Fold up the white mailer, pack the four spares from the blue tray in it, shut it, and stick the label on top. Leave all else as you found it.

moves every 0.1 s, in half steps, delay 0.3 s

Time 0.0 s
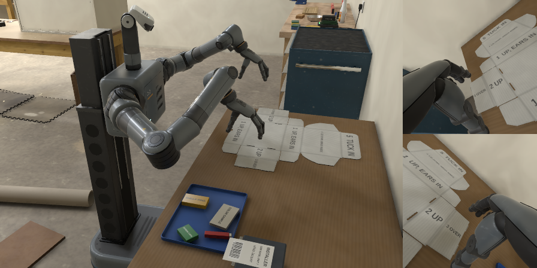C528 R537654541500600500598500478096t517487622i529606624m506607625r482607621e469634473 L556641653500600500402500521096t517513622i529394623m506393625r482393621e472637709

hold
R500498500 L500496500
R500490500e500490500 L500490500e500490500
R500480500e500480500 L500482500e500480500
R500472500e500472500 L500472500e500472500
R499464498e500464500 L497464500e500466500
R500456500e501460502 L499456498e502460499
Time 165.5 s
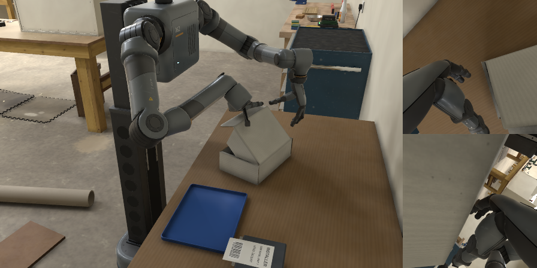C528 R543639572568528568427534559088t517495624i528599625m506599624r483599621e463614468 L579646569439577520427436523096t517513621i529394623m506393625r482393621e551603646

R510458510507498502500 L520474490e513484487
R502486503 L505492496e503496498
hold
hold
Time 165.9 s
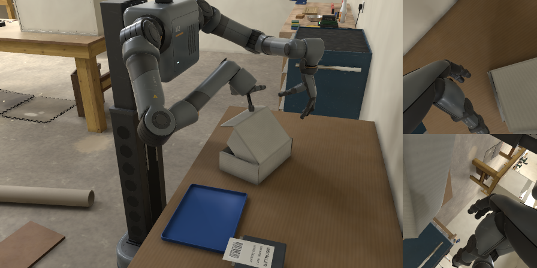C528 R546625575566524571425528560088t517495624i528599625m506599624r483599621e468613469 L585638566439577520427436524096t517513621i529394623m506393625r482393621e556596643

hold
R500500500
L502502499
R502502499 L503502500
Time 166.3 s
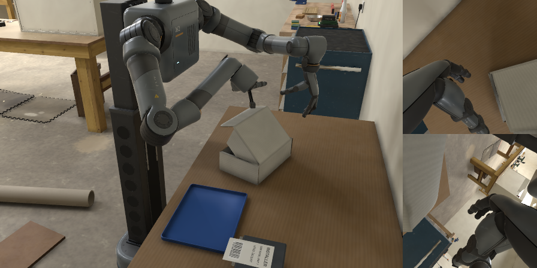C528 R546623576566524572425527560088t517495624i528599625m506599624r483599621e469613469 L586637565439577520427436524096t517513621i529394623m506393625r482393621e557596643

hold
hold
hold
hold
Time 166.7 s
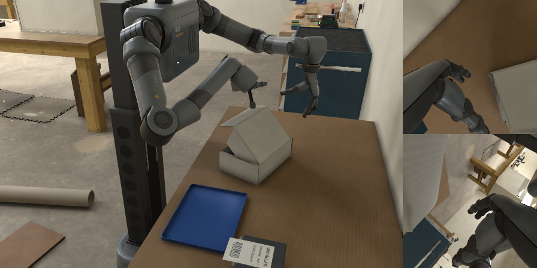C528 R546623576566524572425527560088t517495624i528599625m506599624r483599621e469613469 L586637565439576520427436524096t517513621i529394623m506393625r482393621e557596642

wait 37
B500500496
B500500484
B500500466
L498500494 B500500450
B500500439
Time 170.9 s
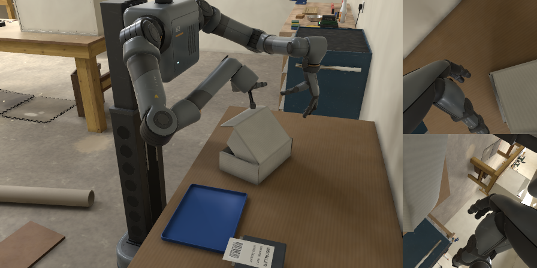C528 R546623575566524571425527560088t517495624i528599625m506599624r483599621e469613469 L586637565439577520427436524096t517513621i529394623m506393625r482393621e557596642

B500500434
R499498498 B500500433
B499500435
B499500441
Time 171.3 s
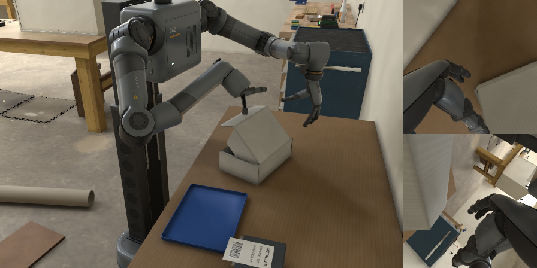C528 R544623558578524558437527573088t517495624i528599625m506599624r483599621e448613468 L581637540444576531433436537096t517513621i529394623m506393625r482393621e567596621

R498500501 B499500450
B499500464
R501500502 B499500481
L502500503
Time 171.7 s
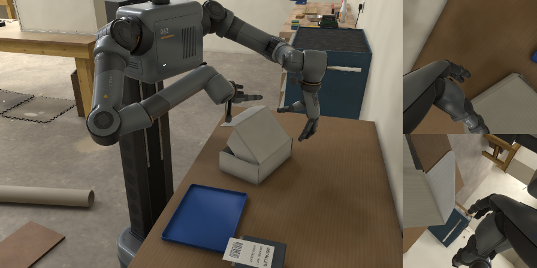C528 R538623542587524543452527583088t517495624i528599625m506599624r483599621e428613471 L572637518450577541441436549096t517513621i529394623m506393625r482393621e573596600

R504500505 L504500505
hold
hold
hold
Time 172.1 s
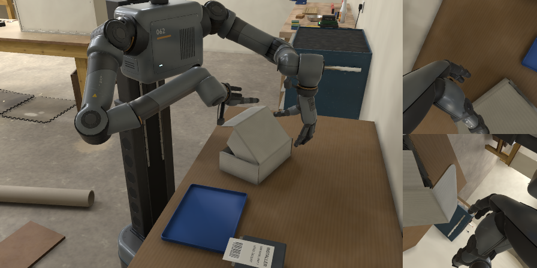C528 R537623540589524540455527585088t517495624i528599625m506599624r483599621e424613472 L569637514452577543443436551096t517513621i529394623m506393625r482393621e573596596

hold
hold
hold
hold
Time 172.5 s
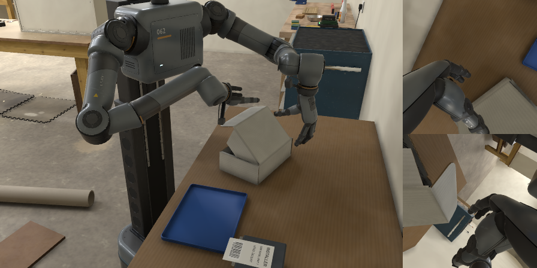C528 R537623540589524540455527585088t517495624i528599625m506599624r483599621e424613472 L570637514452577543442436550096t517513621i529394623m506393625r482393621e573596597

hold
hold
hold
hold
hold
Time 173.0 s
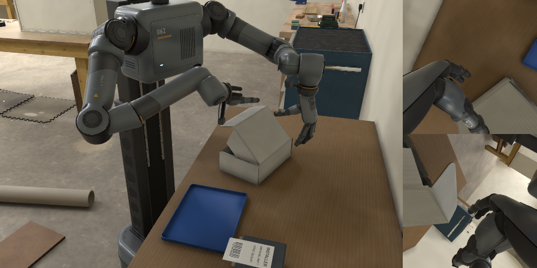C528 R537623540589524540455527585088t517495624i528599625m506599624r483599621e424613472 L570637514452577543442436550096t517513621i529394623m506393625r482393621e573596597

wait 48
R491504489501502502500 L485518509501500502500
R481510479500504503500 L468536517502500503500
R478510474500504503500 L463542521502500503500
R478510474501504504500 L463540521502500503500
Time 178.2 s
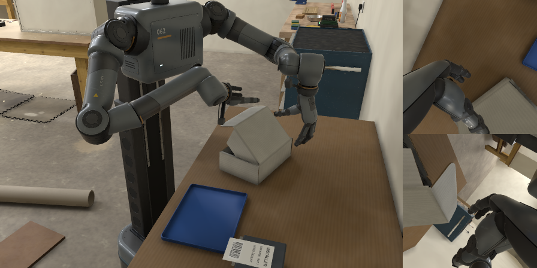C528 R537623540589524540455527585088t517495624i528599625m506599624r483599621e424613472 L570637514452577543443436551096t517513621i529394623m506393625r482393621e573596597

R478512474501504504500 L466544521504500505500
R481512475501504504500 L469548519506500508500
R481512475501504504500 L479552511511500511500
R480514477501506504500 L488554507514500515500
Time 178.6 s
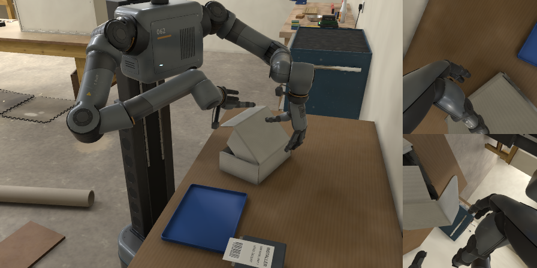C528 R532625534589526537457526586088t517495624i528599625m506599624r483599621e416611472 L561647519450574544444433549096t517513621i529394623m506393625r482393621e570601601

R483518491 L488536507510500510500
R485522504497500500500 L486516511
R491524517 L485508514499500498500
R495526526496498498500 L490506513494500495500
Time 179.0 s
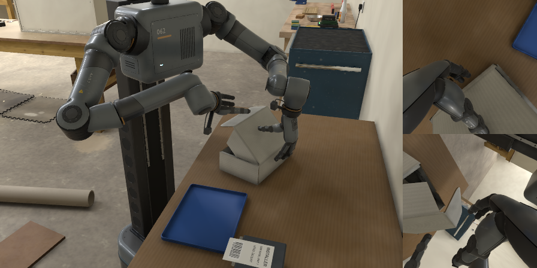C528 R528628529590529534459524588088t517495624i528599625m506599624r483599621e411609472 L557657521444566549450425544096t517513621i529394623m506393625r482393621e568605600

R501538524494498499500 L493502508494500495500
R505550516494500499500 L495500504496500495500
R505542506494498499500 L497502502498500497500
R506530498493498498500
